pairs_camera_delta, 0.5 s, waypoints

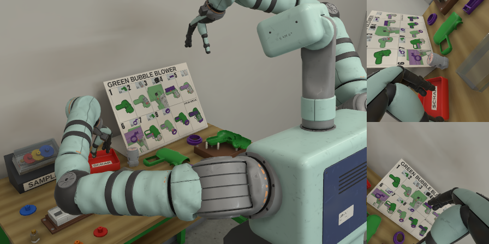R 44 -231 1069, -2 90 43, -59 -35 72, 81, tips 13 -10 103, 18 89 104, 3 90 105. L -261 94 1094, -22 87 44, -39 33 -86, 44, tips 9 -12 103, 21 -67 109, 2 -71 107. Base. Camera 674, 2 -90 -43

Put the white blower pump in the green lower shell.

R: position x=+0 y=+0 z=+1 rotation rx=+0.0 ry=+0.0 rz=+0.1 thumb thumb_x=+0 thumb_y=+0 thumb_z=+0 | L: position x=+79 y=-35 z=+86 rotation rx=-2.9 ry=-31.2 rz=+9.4 grip=+14 thumb thumb_x=+2 thumb_y=+8 thumb_z=+0 index index_x=-2 index_y=-11 index_z=-2 middle middle_x=+1 middle_y=-4 middle_z=-1 | base forward=+0 left=+0 turn_left=+0.0
